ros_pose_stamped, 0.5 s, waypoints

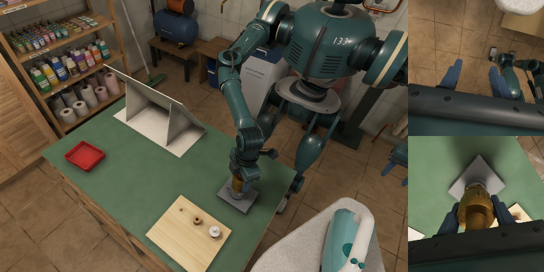R 569 3 107, 0 0 -100, 52 85 0, 55. L 263 406 131, 0 0 -100, 0 -100 0, 50. Base. Camera 985 157 805, -53 -40 -75, -60 80 1
right_pose: {position: {x: 0.5691, y: 0.0032, z: 0.1072}, orientation: {x: 0.271, y: 0.962, z: 0.000, w: 0.002}}
right_gripper: {position: 0.0548}
left_pose: {position: {x: 0.2630, y: 0.4056, z: 0.1313}, orientation: {x: -1.000, y: 0.002, z: 0.001, w: 0.001}}
left_gripper: {position: 0.0504}
base: {forward: 0.0000, left: 0.0000, turn_left: 0.000}

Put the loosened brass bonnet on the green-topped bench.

right_pose: {position: {x: 0.5688, y: 0.0035, z: 0.1094}, orientation: {x: -0.214, y: 0.977, z: -0.004, w: 0.000}}
right_gripper: {position: 0.0451}
left_pose: {position: {x: 0.2631, y: 0.4056, z: 0.1312}, orientation: {x: -1.000, y: 0.002, z: 0.002, w: 0.001}}
base: {forward: 0.0001, left: 0.0000, turn_left: 0.000}
